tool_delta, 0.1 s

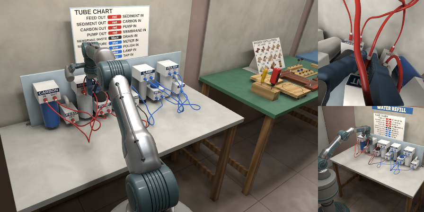R -329 593 1174, -10 98 14, -82 0 -57, 12. Base. Camera 796, 3 49 87, 100 -6 0

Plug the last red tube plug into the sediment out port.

R498501501500500500488 B500500500
